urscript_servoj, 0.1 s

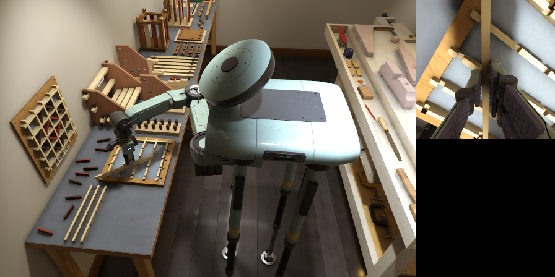R joints 79 100 -81 124 -76 92 10, 603 -109 78, 0 0 -100, 58 -82 0, 9. Torso joints 617. Base. Camera 128 834 1133, 8 -73 -68, -99 -11 -1
servoj([1.3874, 1.7507, -1.4117, 2.1596, -1.3333, 1.5982, 0.1740])
rq_move(237)
set_torso([0.617])
set_base([0.000, 0.000, 0.0000])

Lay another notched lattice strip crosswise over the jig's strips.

servoj([1.5396, 1.7534, -1.4170, 2.1429, -1.3349, 1.5963, 0.2751])
rq_move(255)
